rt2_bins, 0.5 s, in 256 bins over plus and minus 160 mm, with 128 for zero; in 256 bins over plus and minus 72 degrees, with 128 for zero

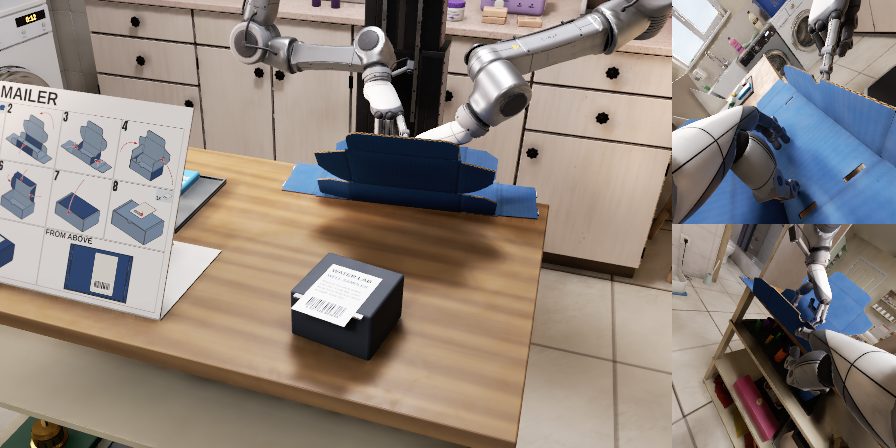R 318 66 794, 13 6 -99, 89 44 15, 0, tips 29 90 95, 29 155 105, 5 44 69, -10 43 72. L 529 183 819, 14 -2 -99, 0 100 -2, 56, tips 13 -15 134, 27 -88 135, 7 -87 135, -11 -43 71. Base. Camera 1655 338 1410, -82 -24 -51, -29 96 1

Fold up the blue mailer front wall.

0 128 128 127 128 128 128 255 128 128 128 128 128 128 128 128 128 128 128 128 137 127 128 128 128 118 120 128 128 128 127 128 129 128 128 128 128 128 128 128 128 128
